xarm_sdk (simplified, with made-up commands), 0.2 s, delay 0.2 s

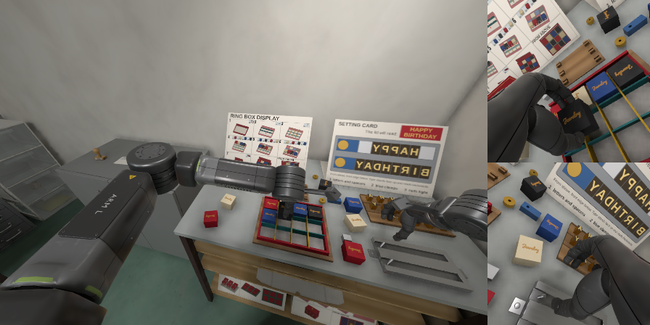R 509 -331 93, 0 0 -100, 100 -4 0, 56, tips 15 12 124, 24 82 126, 6 83 125, -10 40 67, -21 39 60. L 504 -17 97, 0 0 -100, -100 -1 0, 43, tips 15 -17 124, 24 -75 125, 6 -75 126, -10 -42 56, -22 -42 51. Base. Head 15 31. Camera 117 20 542, 79 22 -58, 26 -97 -2
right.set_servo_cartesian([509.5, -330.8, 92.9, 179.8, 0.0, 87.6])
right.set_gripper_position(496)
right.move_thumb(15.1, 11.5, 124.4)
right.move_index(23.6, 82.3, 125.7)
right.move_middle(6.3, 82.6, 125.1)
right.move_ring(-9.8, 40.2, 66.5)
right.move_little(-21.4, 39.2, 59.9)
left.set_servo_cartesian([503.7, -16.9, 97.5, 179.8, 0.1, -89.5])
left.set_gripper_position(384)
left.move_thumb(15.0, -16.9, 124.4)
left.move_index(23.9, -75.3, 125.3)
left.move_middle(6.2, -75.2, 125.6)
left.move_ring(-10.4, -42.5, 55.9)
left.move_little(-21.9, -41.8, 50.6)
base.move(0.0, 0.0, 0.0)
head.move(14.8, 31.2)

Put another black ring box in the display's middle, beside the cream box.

right.set_servo_cartesian([509.5, -330.2, 93.0, 179.8, 0.0, 87.6])
right.set_gripper_position(497)
right.move_thumb(15.3, 11.2, 124.4)
right.move_index(23.6, 82.5, 125.7)
right.move_middle(6.3, 82.3, 124.4)
right.move_ring(-9.8, 40.2, 66.6)
right.move_little(-21.2, 39.2, 60.0)
left.set_servo_cartesian([502.9, -20.6, 88.3, 179.9, -0.1, -89.6])
left.set_gripper_position(254)
left.move_thumb(15.8, -25.9, 123.5)
left.move_index(23.5, -70.9, 124.6)
left.move_middle(6.0, -70.1, 124.5)
left.move_ring(-10.7, -42.7, 55.7)
left.move_little(-21.5, -41.8, 50.5)
base.move(0.1, -0.1, 0.0)
